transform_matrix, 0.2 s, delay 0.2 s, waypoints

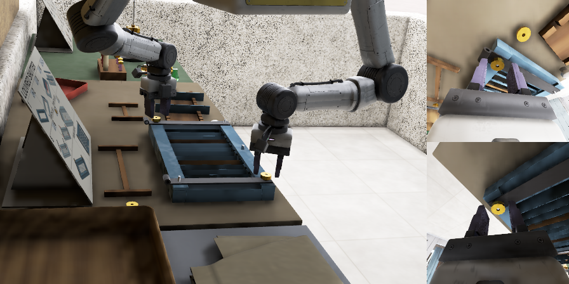R 14 -64 873, 0 0 -100, 66 75 0, 40. L 471 2 878, 0 0 -100, 5 -100 0, 40. Base. Camera -954 761 1412, 77 -53 -36, -53 -84 9
right matrix: -0.749 0.663 0.002 0.014 0.663 0.749 -0.003 -0.064 -0.004 0.000 -1.000 0.873; gripper: 0.040
left matrix: 0.999 0.053 -0.001 0.471 0.053 -0.999 0.002 0.002 -0.001 -0.002 -1.000 0.878; gripper: 0.040
base: 0.000 0.000 0.000

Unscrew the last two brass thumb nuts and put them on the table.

right matrix: -0.749 0.663 0.002 0.014 0.663 0.749 -0.001 -0.063 -0.002 0.001 -1.000 0.863
left matrix: 0.999 0.054 0.001 0.471 0.054 -0.999 0.002 0.003 0.001 -0.002 -1.000 0.868
